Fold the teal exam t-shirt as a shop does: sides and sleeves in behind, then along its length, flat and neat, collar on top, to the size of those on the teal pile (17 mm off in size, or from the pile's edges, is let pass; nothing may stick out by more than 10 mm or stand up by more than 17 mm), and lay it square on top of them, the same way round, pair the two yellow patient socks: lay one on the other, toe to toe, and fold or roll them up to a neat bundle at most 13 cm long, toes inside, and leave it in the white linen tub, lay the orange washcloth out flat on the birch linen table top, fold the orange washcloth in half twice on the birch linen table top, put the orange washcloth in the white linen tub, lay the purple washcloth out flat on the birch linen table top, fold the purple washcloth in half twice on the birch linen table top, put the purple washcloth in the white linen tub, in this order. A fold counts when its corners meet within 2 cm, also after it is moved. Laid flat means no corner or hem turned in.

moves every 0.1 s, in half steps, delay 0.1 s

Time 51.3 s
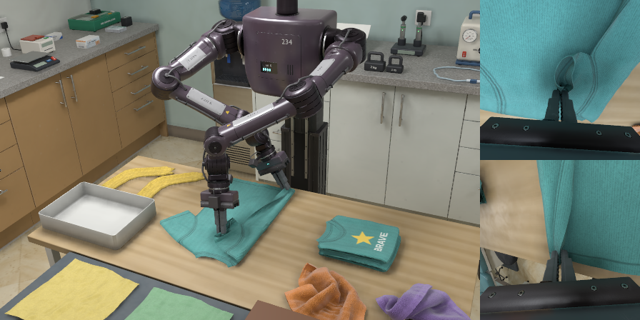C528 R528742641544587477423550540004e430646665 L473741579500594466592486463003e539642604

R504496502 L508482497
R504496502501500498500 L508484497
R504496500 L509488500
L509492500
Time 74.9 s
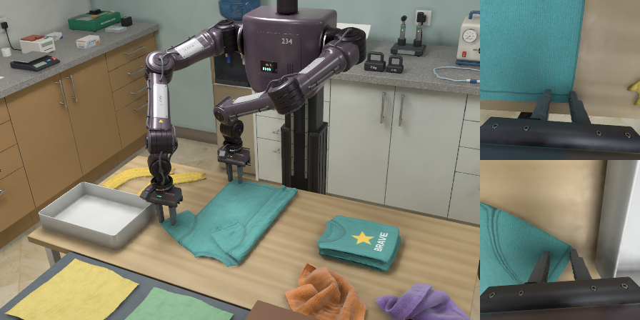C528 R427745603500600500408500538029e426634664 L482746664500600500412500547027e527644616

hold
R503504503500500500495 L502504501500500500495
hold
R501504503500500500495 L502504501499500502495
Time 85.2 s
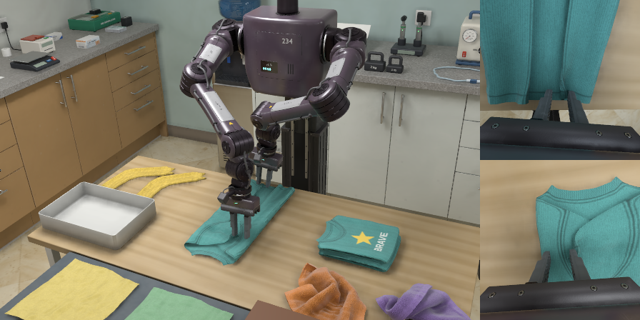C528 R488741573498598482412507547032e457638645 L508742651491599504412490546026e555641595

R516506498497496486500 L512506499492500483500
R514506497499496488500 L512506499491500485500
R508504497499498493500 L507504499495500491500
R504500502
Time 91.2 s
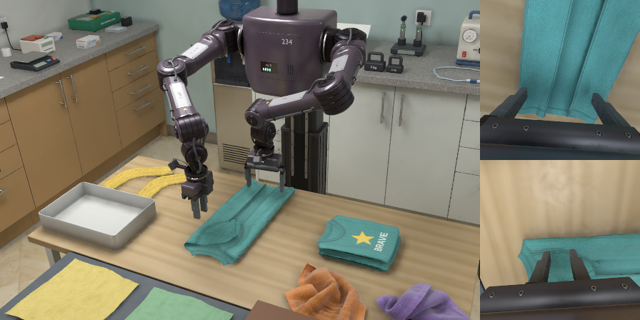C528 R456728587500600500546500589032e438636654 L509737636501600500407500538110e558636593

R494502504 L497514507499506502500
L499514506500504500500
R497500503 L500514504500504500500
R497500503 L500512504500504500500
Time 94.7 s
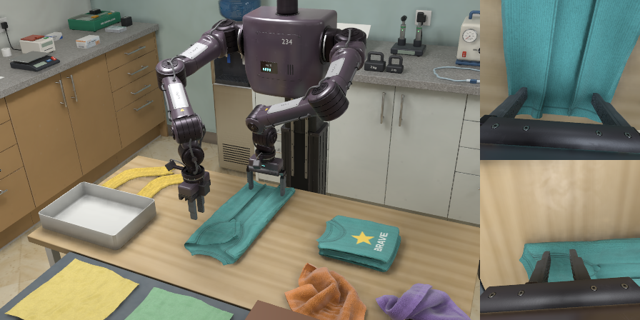C528 R454729588500600500546500589032e437637655 L510744643500600500410500544110e555641595

L510500517
L510502517
L510502517
L510500517
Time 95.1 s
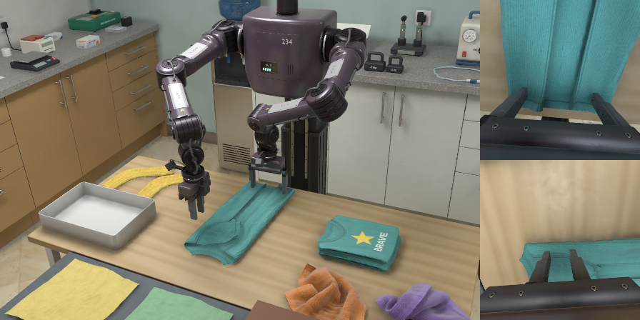C528 R454729588500600500546500589032e437637655 L512744646500600500410500544110e554642595

L511500516
L509500515
L509500515
L508500512
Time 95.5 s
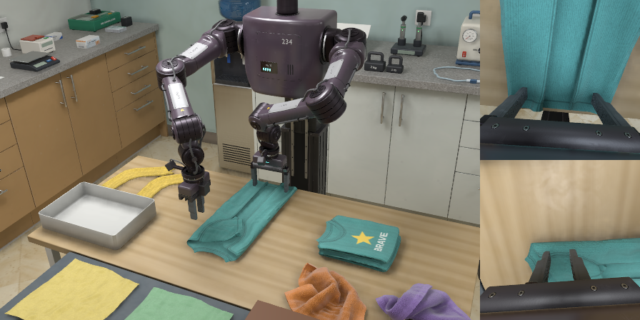C528 R454729588500600500546500589032e437637655 L514745649500600500410500544110e554643596

L506500511
hold
hold
hold
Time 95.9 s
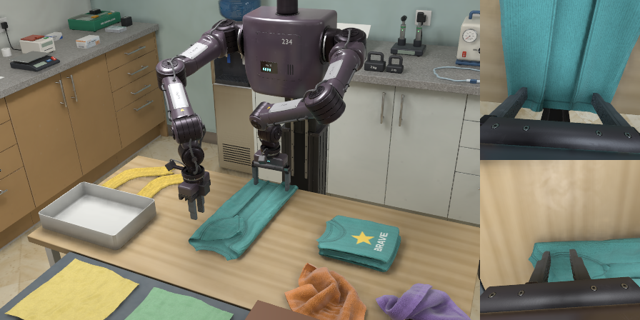C528 R454729588500600500546500589032e437637655 L515745651500600500410500544110e553644597

L500492500
L501484498
L500484496
L497488492
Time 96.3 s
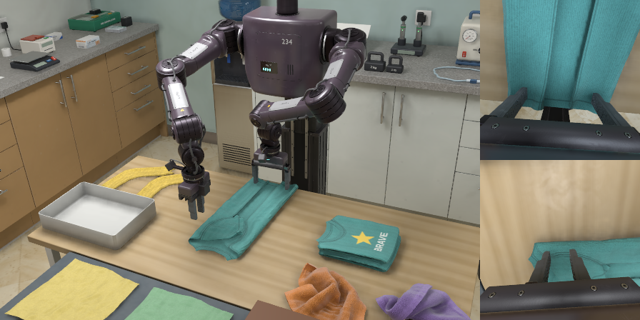C528 R454729588500600500546500589032e437637655 L515743650500600500410500544110e553643596

L493492486
L489496480
L488498477
L490500478
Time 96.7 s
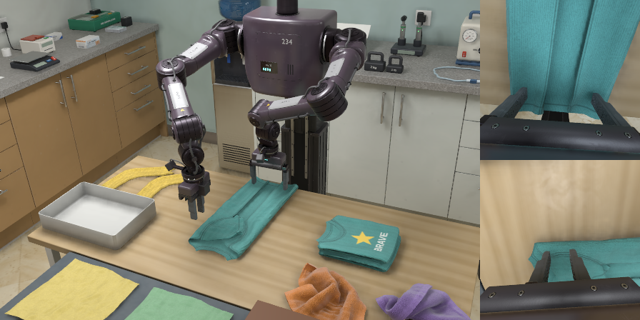C528 R454729588500600500546500589032e437637655 L513741647500600500410500544110e554641595

L492504483
L496510489
L498514495
L499516497
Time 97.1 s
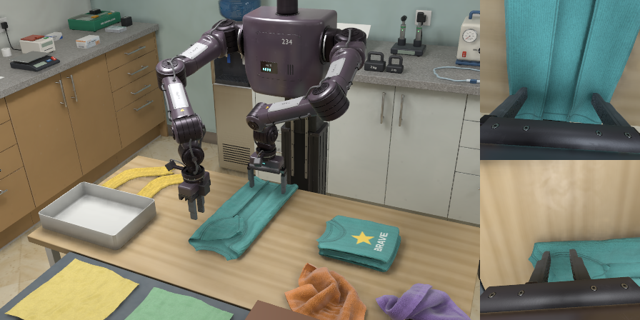C528 R454729588500600500546500589032e437637655 L511743643500600500410500544110e555641595

hold
L502502501
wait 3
L502502501
hold
hold
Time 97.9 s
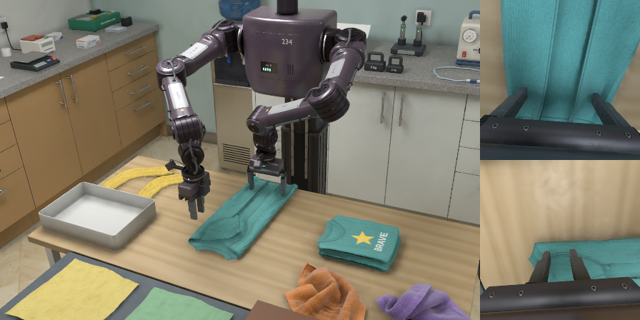C528 R454729588500600500546500589032e437637655 L511745643500600500410500544110e555642595

hold
L502502501
hold
hold
L502502501
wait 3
L501502503
L504502506
L505502509
L508502512
L509502515
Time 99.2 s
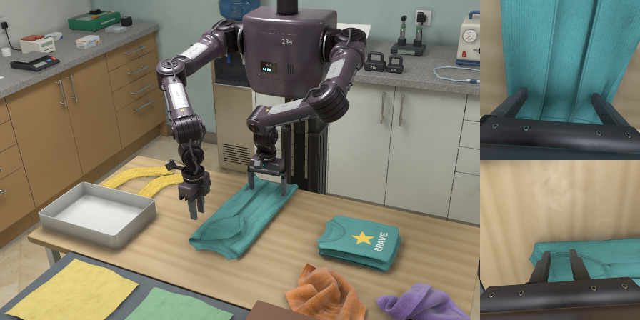C528 R454729587500600500546500589032e437637655 L511745643500600500410500544110e555642595

L511502516
L510504517500500500500
L510504517
L511502516
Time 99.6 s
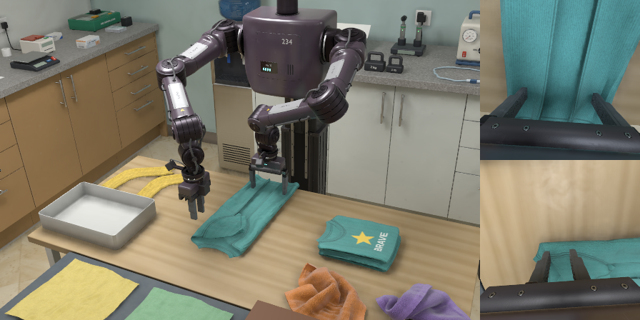C528 R454729588500600500546500589032e437637655 L512745646500600500410500543110e555643596

L511502516
L511504516
L511504516
L509504515
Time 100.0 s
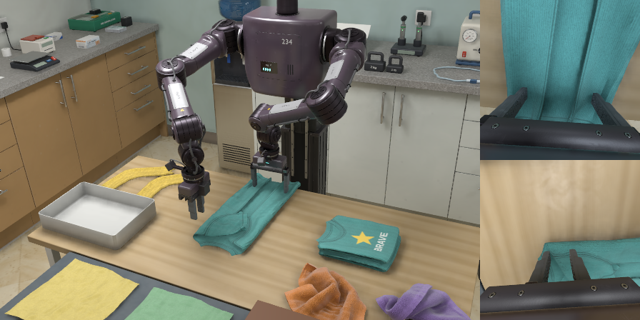C528 R454729588500600500546500589032e437637655 L514745648500600500410500543110e554644596

L507504514
L506502511
L506502507
hold
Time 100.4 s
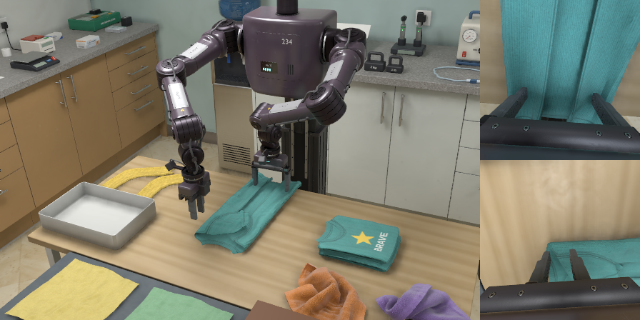C528 R454729588500600500546500589032e437637655 L515745650500600500410500543110e554644596

hold
R503498503500500500497 L503488497500496500495
R504500502500500500497 L504474491500492500500
L504468486500490500500
R504500502 L502466481500490500500
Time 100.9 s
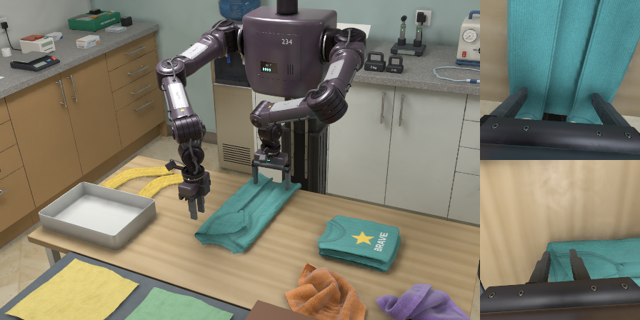C528 R454729588500600500546500589032e437637655 L515742649500600500409500541110e555643595

R504500502 L501470477500486500495
R502502501498500499500 L503476473500480500500
L503480464500476500495
R501500503 L501480457500472500500
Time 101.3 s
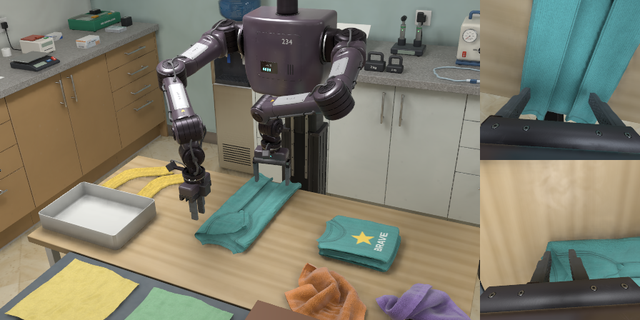C528 R455729587500600500546500589029e437637655 L515736644500600500405500530100e560639593

R504500502 L503480449500470500495
R504502502 L503482443500470500500
L502484435500468500495
R501500503 L501486433500466500500
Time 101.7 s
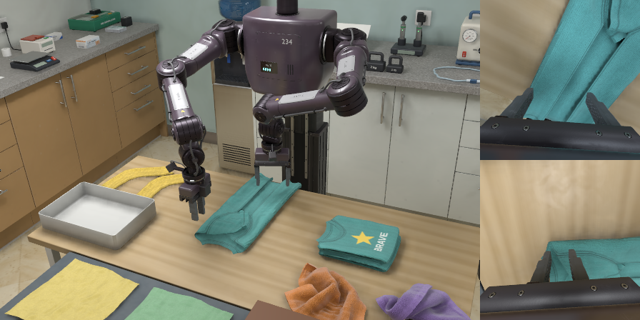C528 R455730587500600500546500589029e437637655 L515732632500600500400500508090e568635590

R501502503 L498486429500466500495
L496486429500468500500e526482496
R501502503 L493490431500466500495
R501502503 L489492434498466499500
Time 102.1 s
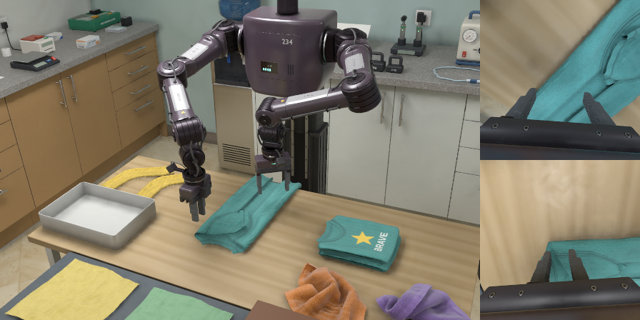C528 R455731587500600500546500589029e438638655 L515729617500600501402500483080e576632588

R504502502 L486496437498468499495
R502502501 L480498441500468500500
R501504503 L475502441500468500495
R503504503 L470504439500470500500
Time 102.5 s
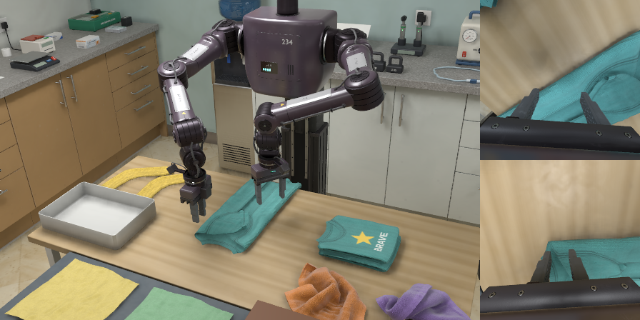C528 R455731587500600500546500589029e438638655 L511728602500600500409500458070e578631588

R504504502 L467506435499472502495
R503504499 L467508435499472502500
R502504501 L466508437498472499495e456504507
R504506502 L467510442498472499500e450504509
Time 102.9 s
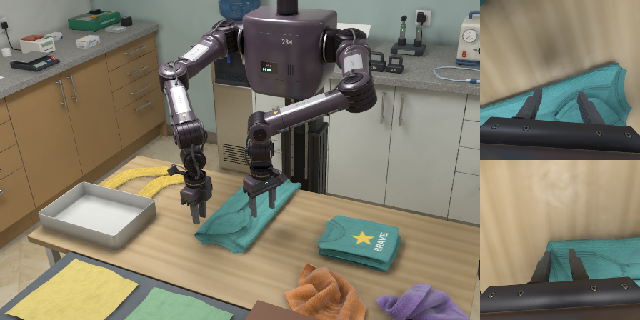C528 R456733586500600500546500589029e439639654 L504730587500600501421500439060e573633589

R502506501 L467512446499472502495
R502506501 L470514454500472500500
R504508502 L476512461498474499495
R503508503 L479512469497476501500
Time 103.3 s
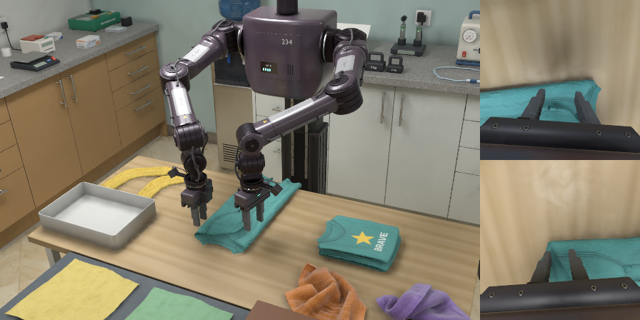C528 R456734586500600500546500589029e440640654 L497733575500600501436501423050e563635591

R501508503 L482514477499478502495
R503510503 L486514483500482500500
R503512503 L490516489500488500495
R501514503 L492518492500494500500
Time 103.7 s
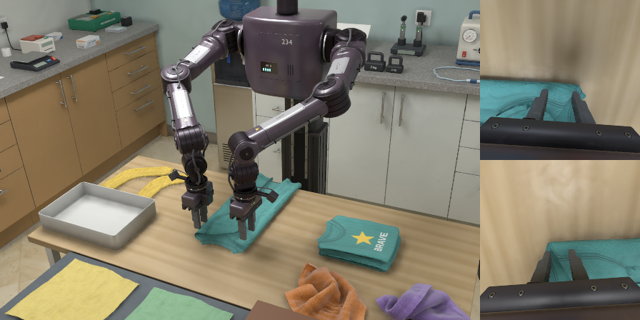C528 R456737586500600500546500589029e441641653 L492736569500600501450501413040e556638594

R501514503 L493520495497496501495
R501514503 L495518496497496501500
R503508503 L500510500
hold
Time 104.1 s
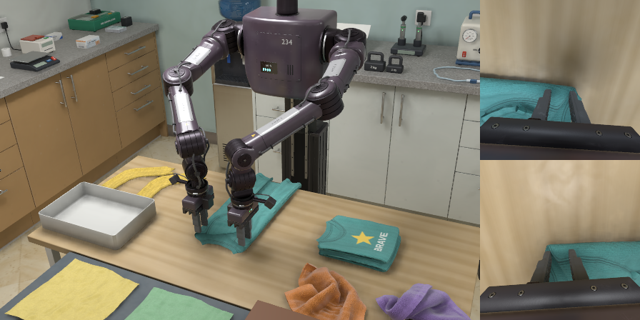C528 R456740585500600500546500589029e442643653 L490741567500600500454500411030e552641596

L503498503
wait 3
L503498503
hold
hold
R501504503 L503502503
R500510504 L503508503500498500500
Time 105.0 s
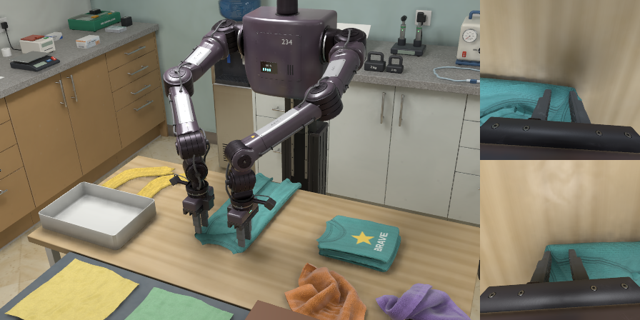C528 R457741585500600500546500589029e443643653 L490741567500600500454500411030e552641596

R502514505 L503510503
R503512503 L503508503
R503506503 L503504503
hold
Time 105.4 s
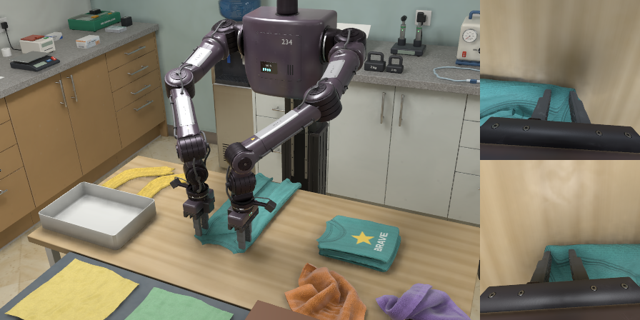C528 R457744586500600500546500589029e444644653 L491744567500600500455500411030e551642597

hold
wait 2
R499498506
hold
hold
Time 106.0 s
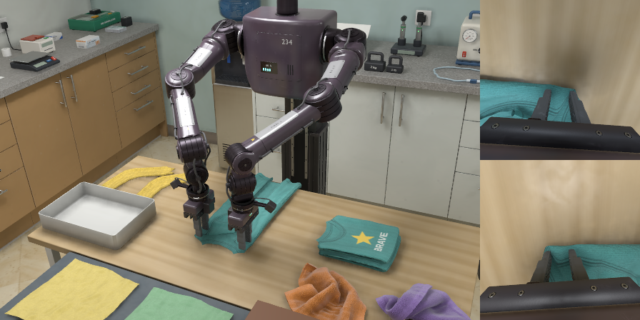C528 R457744586500600500546500589029e444645653 L491744567500600500455500411030e551642597

hold
R503500503 L503500503
R503504503
R501506503 L501502503
R501504503
